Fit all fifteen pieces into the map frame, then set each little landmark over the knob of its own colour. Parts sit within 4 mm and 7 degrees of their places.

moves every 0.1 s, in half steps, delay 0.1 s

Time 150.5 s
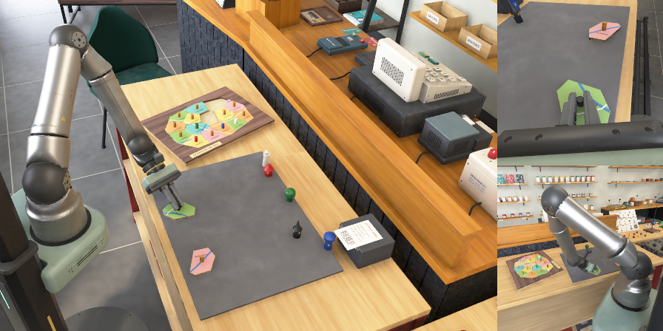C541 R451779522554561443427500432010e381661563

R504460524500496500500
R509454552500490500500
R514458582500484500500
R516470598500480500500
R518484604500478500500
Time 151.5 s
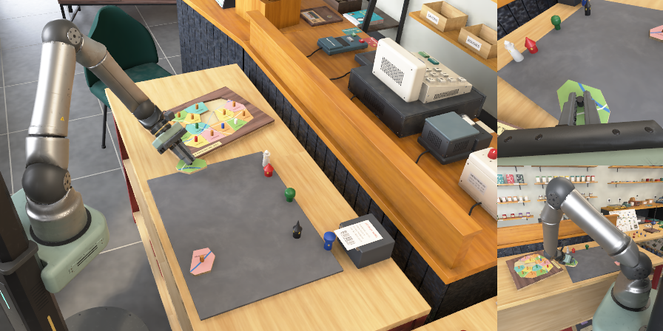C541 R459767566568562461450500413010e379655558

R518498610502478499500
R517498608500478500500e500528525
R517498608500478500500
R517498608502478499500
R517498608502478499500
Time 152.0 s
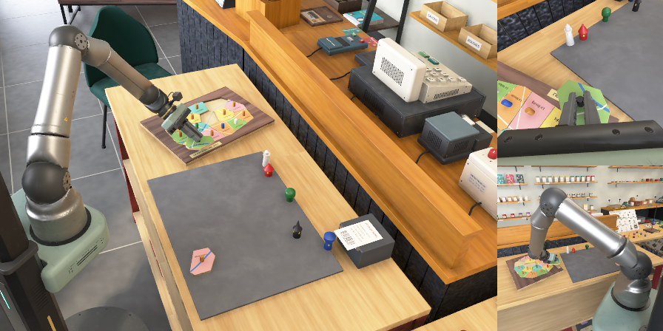C541 R463766597575561475469500405010e380662564

R517498608502478499500
R517498608500476500500
R517498608500476500500
R515498609502478499500
R516496611502478499500
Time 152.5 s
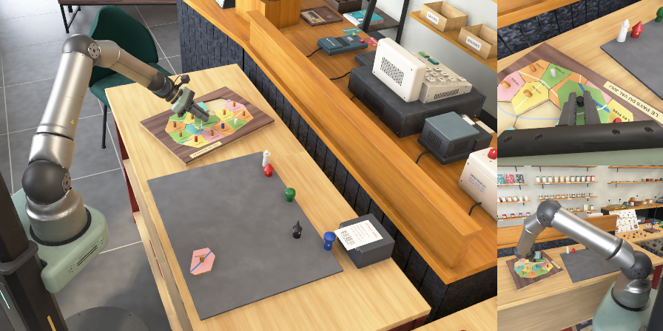C541 R468766627578562492490500401010e385672570

R516498611500478500500
R517500608502478499500
R516502606502478499500
R516508604502478499500
R514516599502478499500
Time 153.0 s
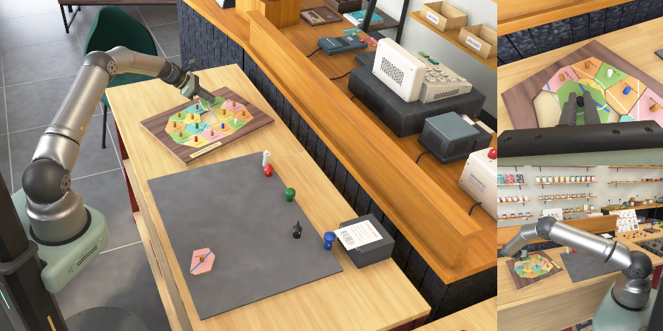C541 R472766657578562507509500400010e393688577

R510520575502484499500
R508520548502490499500
R504514524
R503506508500498500500
hold
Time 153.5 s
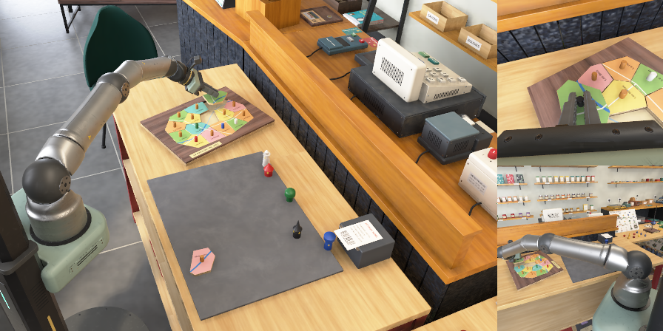C541 R474770672577561516520501402010e399708581

hold
R499512498
R499522498
R500526500
R500520500
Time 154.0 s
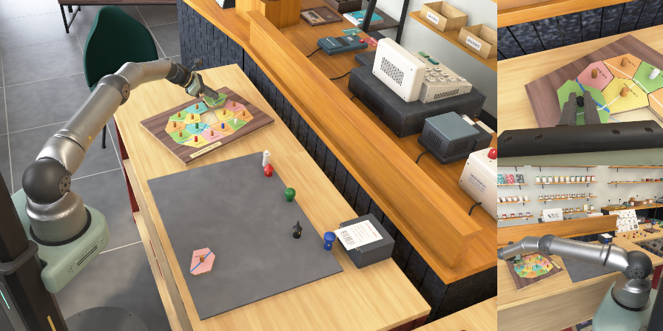C541 R474773672577561516520500402010e399710581

R500514500
R500512500
R501510502
R503508501
R503508501
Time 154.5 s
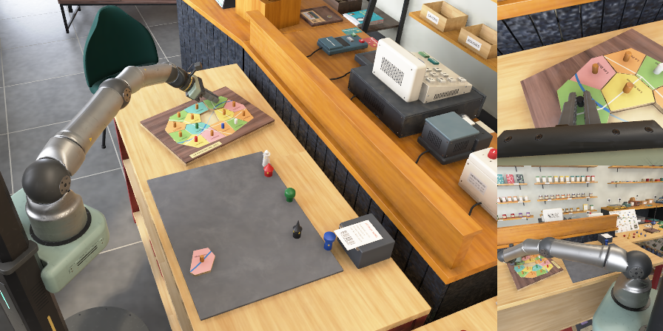C541 R474777672577561516520500402010e399714581

R501506502
hold
hold
R500502500500498500520
hold
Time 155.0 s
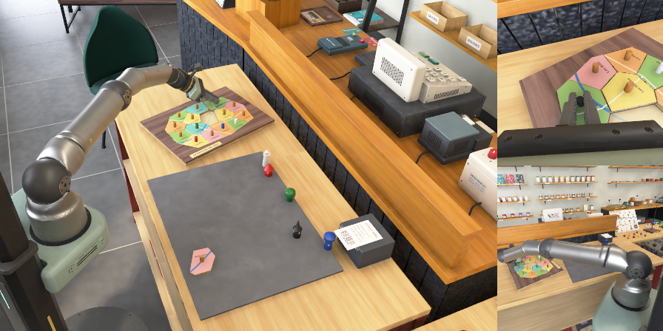C541 R474778672577561516520500402010e400715581

hold
hold
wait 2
R499478496500502500500
R499456485500504500500
R501450451499514504500
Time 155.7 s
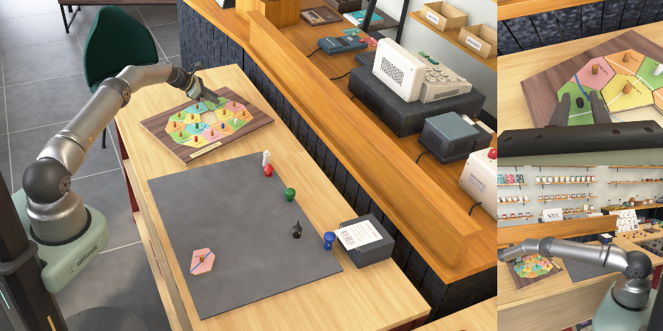C541 R474775671577561516520500402030e399713581

R502458417499524509500
R502470398499528511500
R499486391498530513500
R498496387498534513500
R500500386500534513500
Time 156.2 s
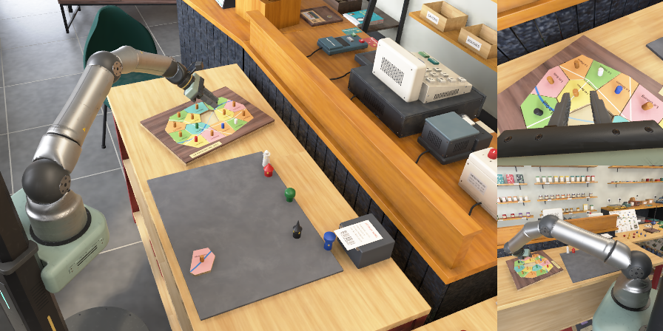C541 R474767647573568498496501400030e397688575

R500502386502532512500
R500500386502534512500
R498500387502534512500
R499502389502532512500
R499502389502532512500
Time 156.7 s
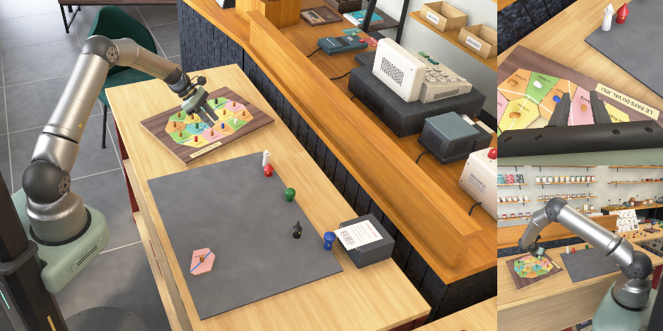C541 R474767615562576479466501406030e399671566

R499500389504534511500
R499500389506534511500
R498502391506532511500
R498500391506532511500
R498500391506532511500
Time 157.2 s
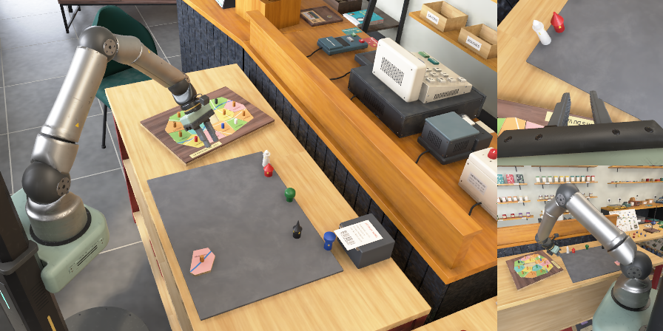C541 R474767585545583467439501421030e402659555

R498500393508532510500
R498500393509532509500
R498500393509532508500
R497500396509532508500
R497500396509532508500
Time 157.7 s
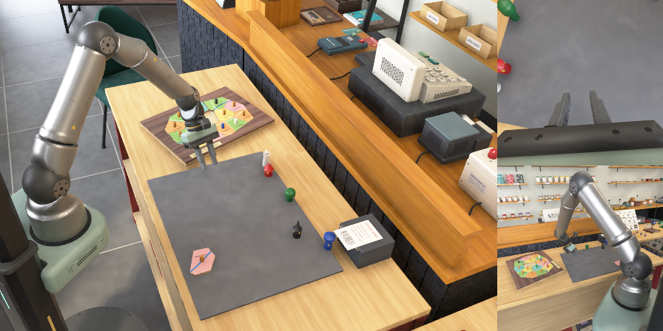C541 R473767555527589463418501443030e407649542

R498498393509532508500
R499500395510532505500
R499500397510532505500
R499498395510532505500
R499498395511530503500
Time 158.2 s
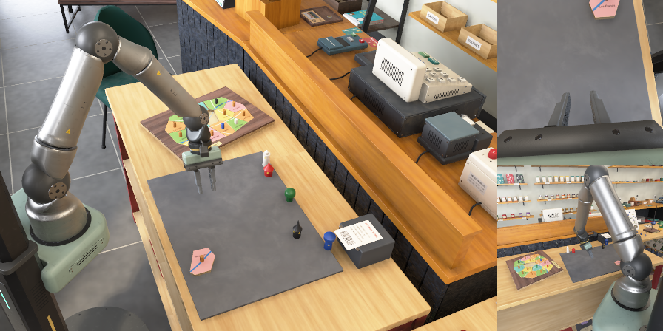C541 R473767526511593466404500471030e412643527

R499500397511530503500
R500500399511532503500
R499500397511532501500
R499500397511532501500
R501504401511530501500
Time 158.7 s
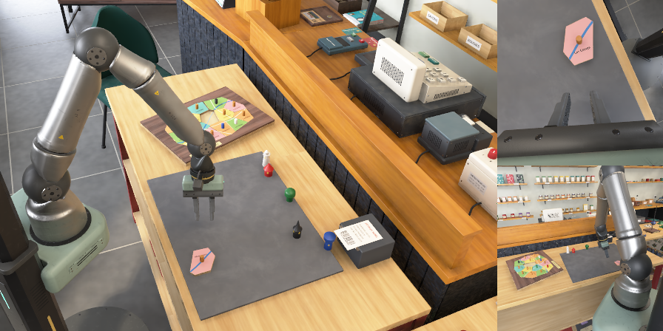C541 R472767497500597475400500501030e416639511

R503510408510528499500
R501516432508520499500
R501518458504512499500
R500512481502506499500
hold
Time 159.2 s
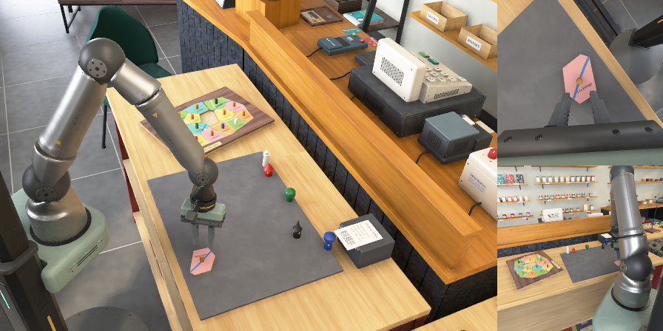C541 R473770478497598483402500520030e421640500

hold
R501500502
R500502500
R499512492500502500500
R497524484
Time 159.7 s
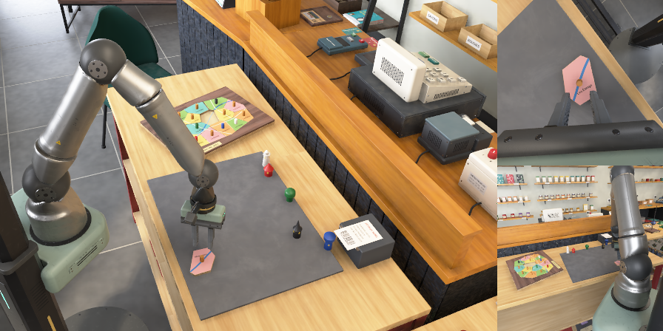C541 R473771478496599483402500521030e422640499

R496534480500502500500
R496538482
R498532488
R497522492
hold
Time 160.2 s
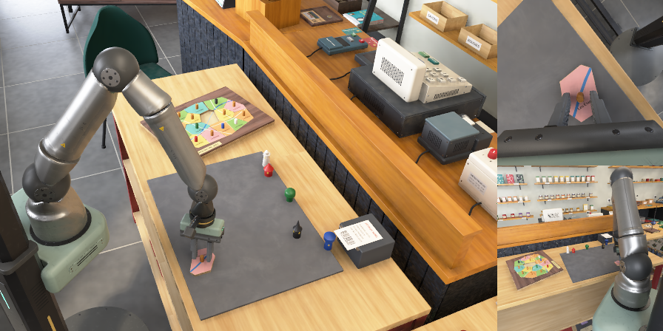C541 R472780473496599483402500522030e428645498

R500502500
R500500500499500498470
hold
hold
hold
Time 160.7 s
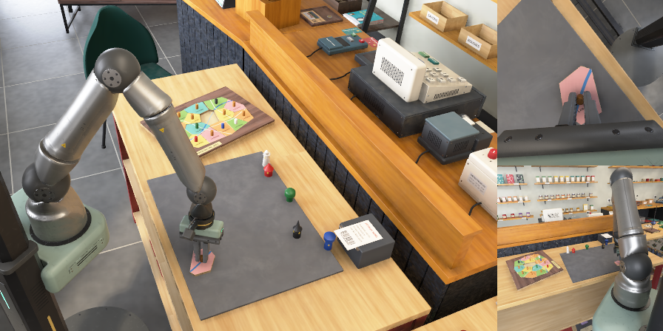C541 R471780473497598483402501522010e429645498

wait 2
R500482513501506502500
R501464527501512502500
R497460549500524500500e468484536
R496468571500534500500e472490547
R498478583498536501500e477496546
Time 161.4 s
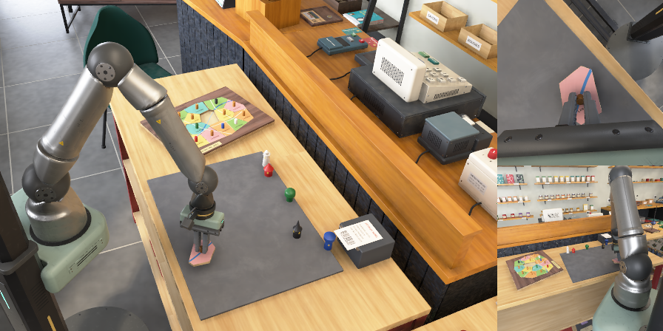C541 R471774479495599484405500532010e424642502

R496488583498538501500e487500542
R496494583500538500500e490504541
R496498583502538499500
R496498583502538499500
R496498583500538500500
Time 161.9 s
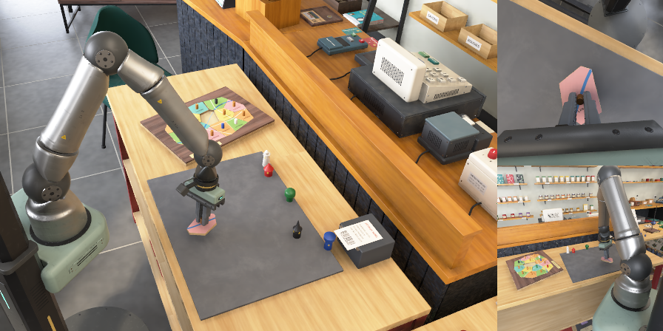C541 R470771502489598486423501564010e420643514

R496498583500538500500
R496498583501538502500
R496498583501538502500
R498498583502536499500
R498498583502536499500
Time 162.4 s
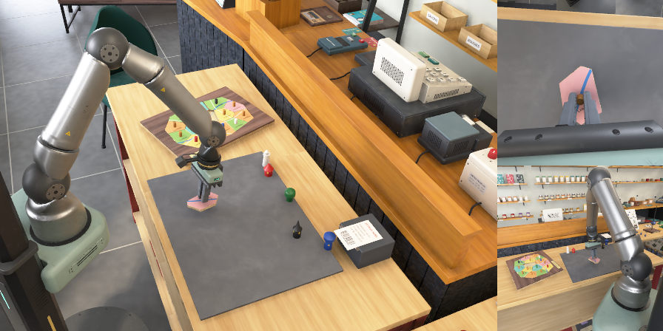C541 R469770526484598491451501587010e418645525

R496498583500538500500
R497498585500538500500
R497496585500538500500
R498496583500538500500
R498498583500538500500
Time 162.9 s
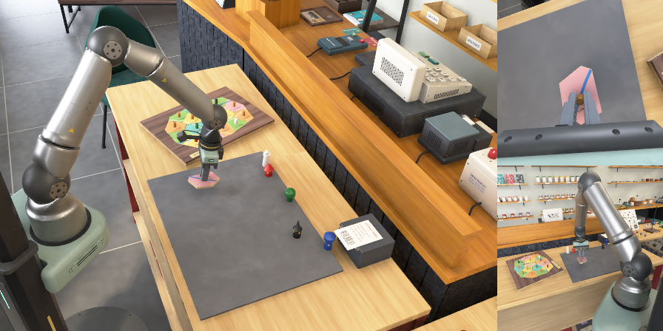C541 R468770549483598497486501599010e416649534

R499498585502538499500
R499498585502538499500
R498498583500538500500
R498498583500538500500
R499498585502538499500
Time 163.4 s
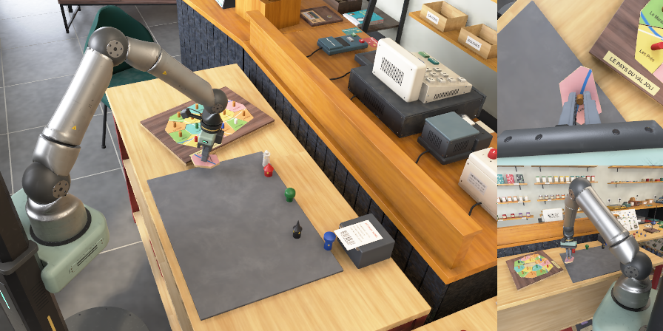C541 R468769573482598503522501597010e413654544

R497498585500538500500
R499498585500538500500
R498498583499538498500e484530539
R498498583502538499500e482530540
R499498585502536499500e487532536
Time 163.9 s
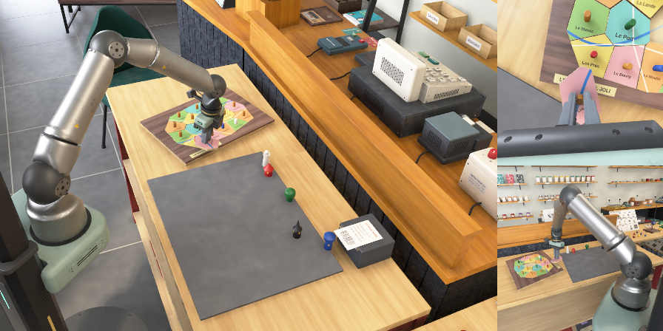C541 R467768596485598509556501583010e409662554

R501498584500536500500
R498498583500538500500
R498498583502538499500
R498498583502538499500
R501500584500538500500
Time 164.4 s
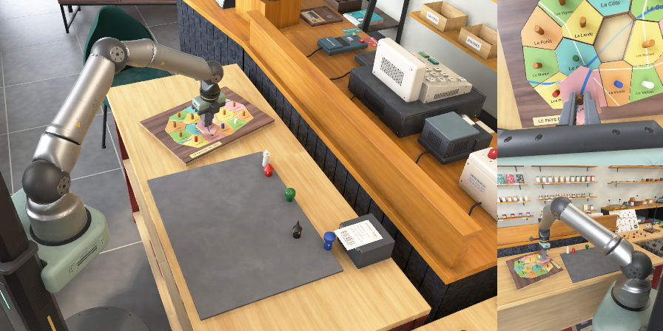C541 R467768620489598514582501557010e406672564

R501502584499538498500
R500508582501538497500
R498512577502536499500
R501516559500528500500
R501518540500518500500
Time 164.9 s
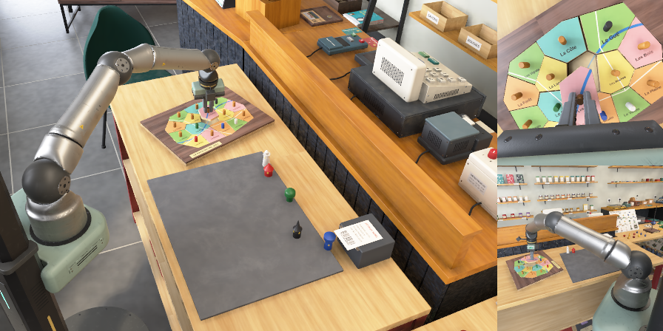C541 R467769642495599516597501525010e407688572

R500510519502510499500
hold
R500498500
hold
hold
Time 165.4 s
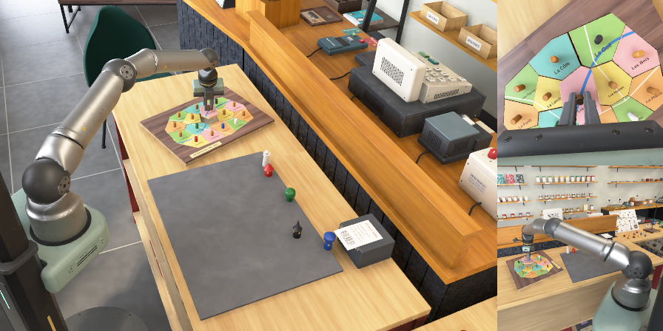C541 R467771648497598517599500516010e408693574

hold
R500512500
R500524500
R500526500
R500520500
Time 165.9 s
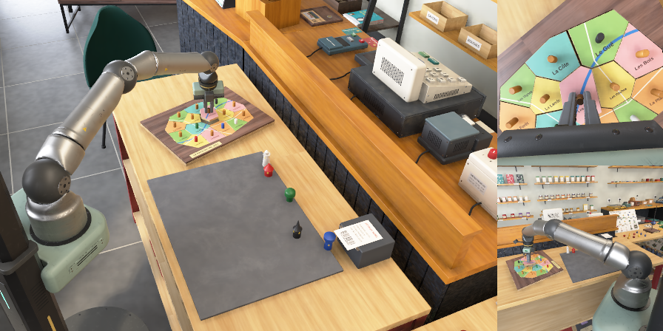C541 R467775648497598517599501516010e408694574

R500516500
R502512499
R502510499
R500508500
R498506501
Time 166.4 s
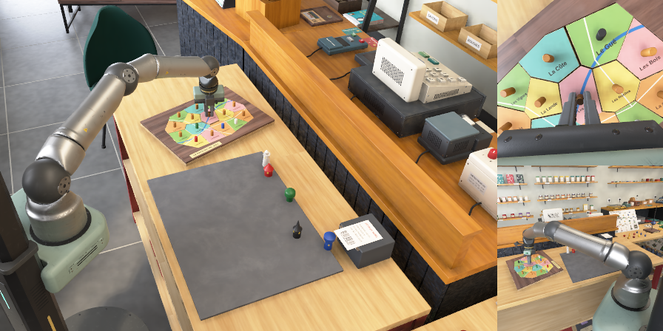C541 R467779648497598517599501516010e408697575

R500504500
hold
hold
hold
R500500500500498500520
hold
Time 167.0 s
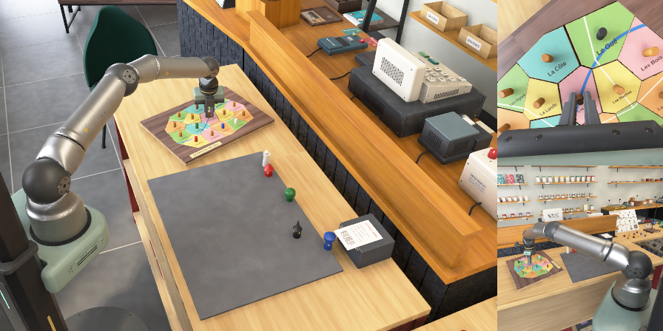C541 R467779648497598517599500516010e409697575

hold
hold
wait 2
R501480497
R507462489502502499500
R526456464503502501500
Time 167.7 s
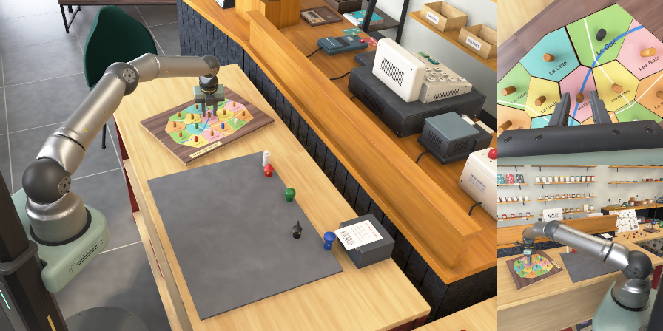C541 R467776647497598517599500517030e409696574

R544460441504504501516
R556468427504504501500e512450473
R556476422504504501500e518458473
R558484422504504501500e524464471
R558486422504504501500
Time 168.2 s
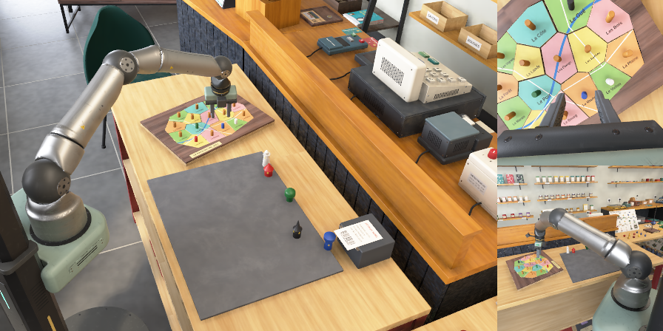C541 R480768629497598522599500513046e411683568

R558486422504504501500
R558486420506504500500
R558486420506504500500
R558486422504506501500
R558488422504506501500
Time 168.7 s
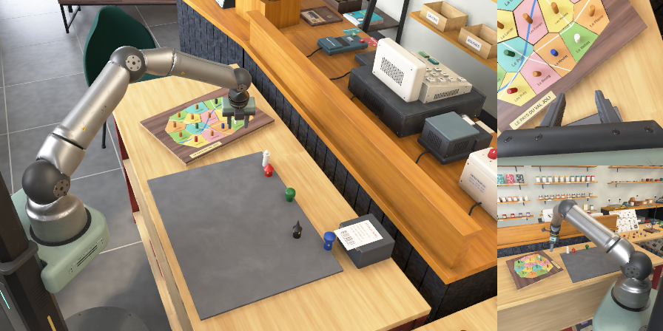C541 R497764607498596527600500509046e420675558

R558486420504504501500
R558488422504504501500
R558490422506504500500
R558496422506504500500e539506466
R554504427504504501500
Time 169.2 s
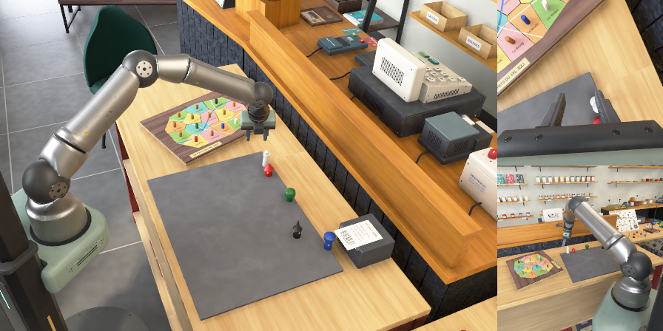C541 R513761585499595532600500505046e431672547

R538514449
R522518470502502499500
R509514489
R503504497
hold
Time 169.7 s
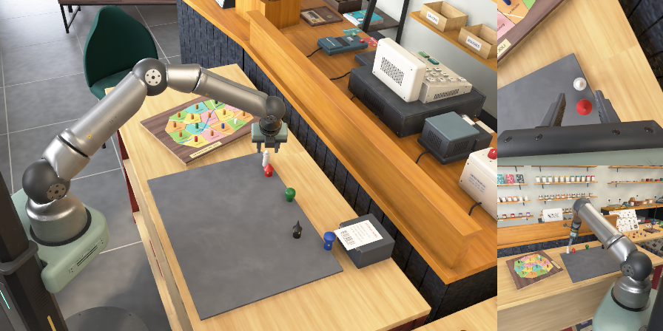C541 R520764575499594534600500503046e438675542

hold
R499512511
R499524522
R499538528
R500544525
R499538517
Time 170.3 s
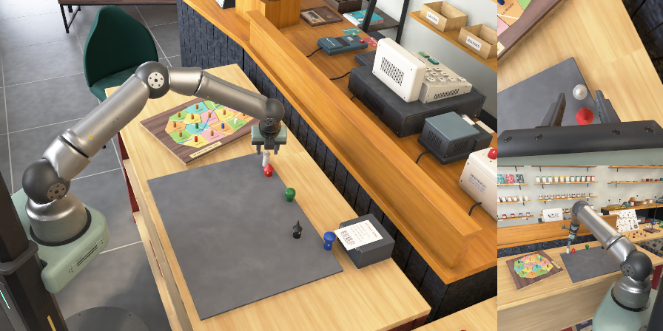C541 R520770580499594534600500503046e438678544

R499528509
R499512504
R501504502
hold
R500500500500500500460
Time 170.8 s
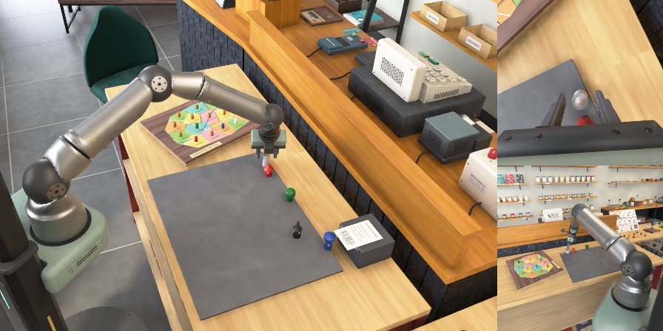C541 R520775582499594534600500503046e440682545

R500500500500500500460
R500500500500500500471
hold
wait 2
R497482505
R491462518
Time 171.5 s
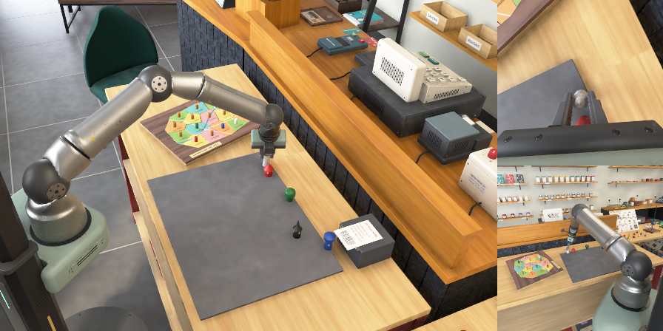C541 R520775582499594534600500503023e440682545

R477456544
R465464566
R458472582
R455478587
R455482587500502500500
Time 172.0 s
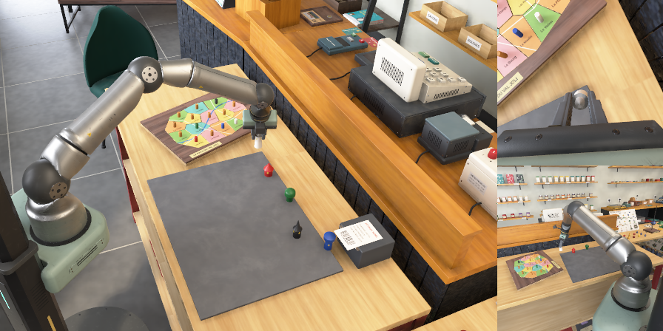C541 R512765598499594534600500503023e433678550

R455484587
R454486589
R454490589
R456496584e474526536
R459502579
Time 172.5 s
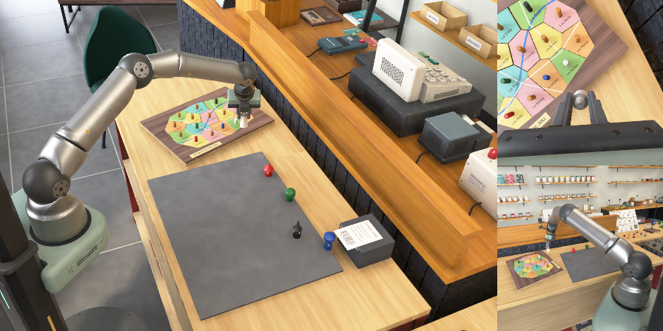C541 R499761622499594534600500502023e424680559

R468508561
R481512538
R493508517
hold
R498500501
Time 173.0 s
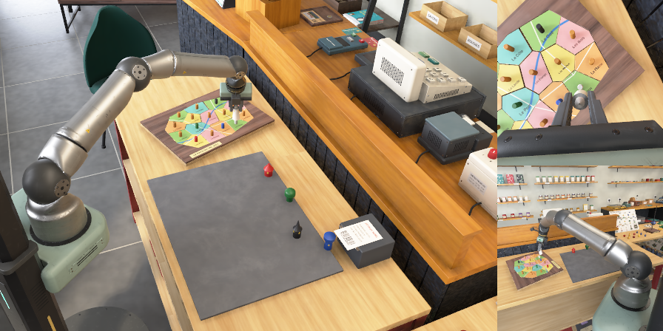C541 R493763634499594534600500502023e421686564

hold
R500500500
hold
hold
R502500499
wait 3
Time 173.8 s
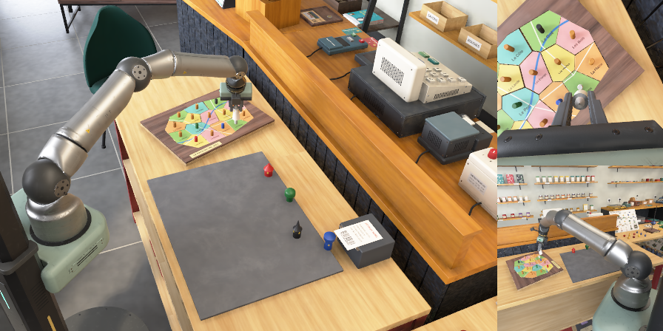C541 R493763634499594534600500502023e421686564

R499502511
R499508523
R499516522
R498518513
R500516506
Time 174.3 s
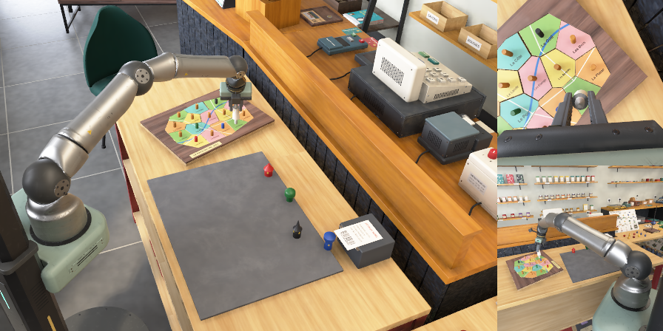C541 R493765638499594534600500502023e422690565

R501516502
R500518500
R500520500
R500520500
R500516500
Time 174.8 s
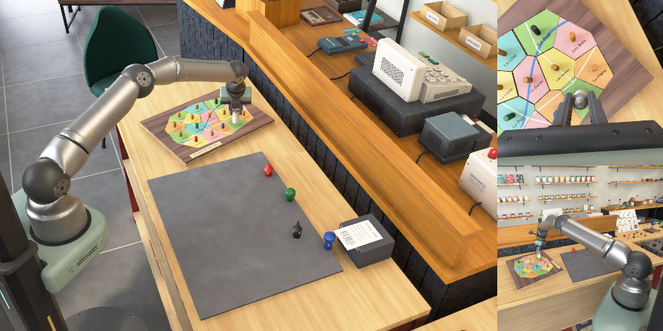C541 R493770638499594534600500502023e422693566

R500508500
hold
hold
R500500500500500500523
hold
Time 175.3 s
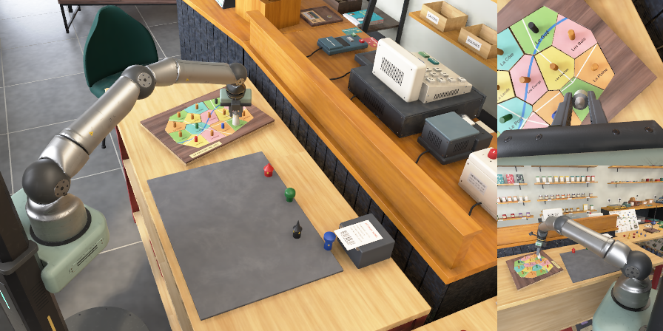C541 R493772638499594534600500502024e423694566

hold
hold
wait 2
R500478500
R503454497
R511440477497494499500
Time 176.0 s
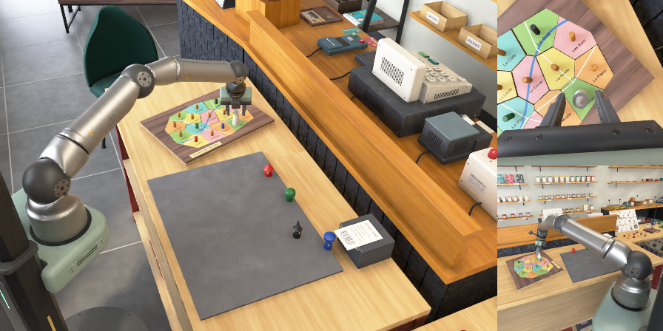C541 R493768638499594534600500502046e423693566

R520442453496486499500
R529456429494478500500
R537476414492472501500
R541496408491470499500
R542506406491470499507
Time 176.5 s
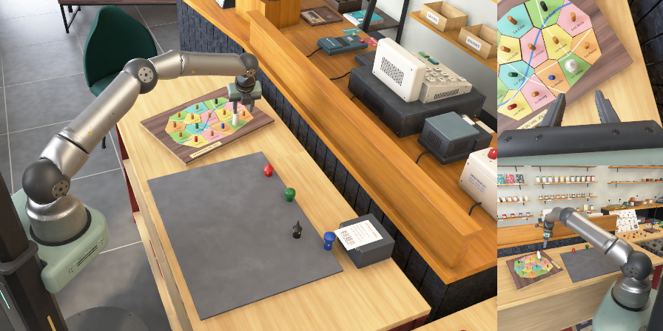C541 R500757621494596528598500520046e427685559

R541508406491470497500
R542508406491470497500
R542508406491470497500e528504476
R542510406491470497500
R541510406492470496500
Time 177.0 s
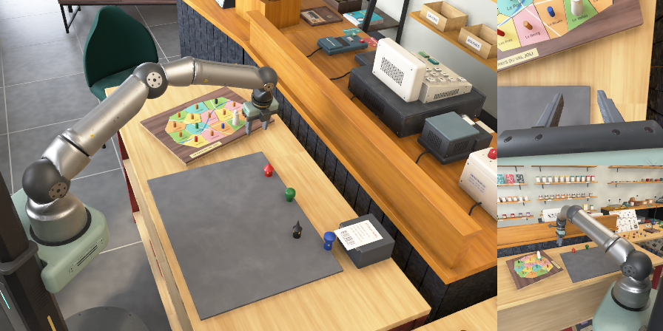C541 R512759595491598518588500548053e435683551

R544510403492470494500
R544508405492472494500
R543508408492472494500
R545510407494470494500
R545510407494470494500
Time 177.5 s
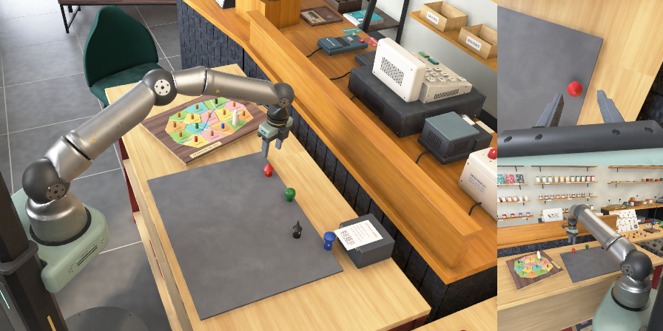C541 R524762568492599508570500571053e443683543

R544508405493470492500
R543510408493470492500
R542512410496472493500
R540514417496474493500
R530516439496482495500
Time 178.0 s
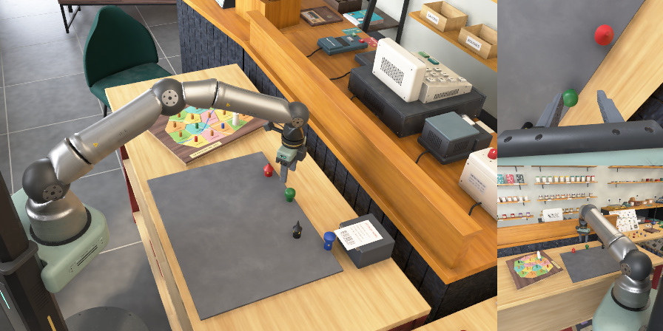C541 R536765543497600502548500588053e450684532

R518518465499488496500
R508512485
R503502495499500498500
hold
hold
